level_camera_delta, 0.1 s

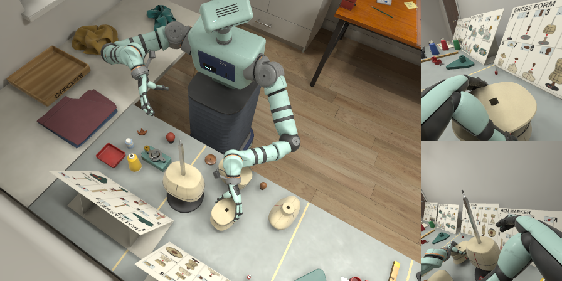R -154 875 717, 78 55 -30, -36 0 -93, 81, tips 13 -22 96, 18 101 96, 4 102 98. L 101 1172 407, -47 77 -44, -68 1 73, 81, tips 14 7 103, 18 -92 101, 3 -89 105. Base. Camera 1263, 3 85 53, 100 -3 0

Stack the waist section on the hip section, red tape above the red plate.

R500500500t500500499i500501499m500500500 L499451501500500500490t499476502i499524505m501520500 B500500500
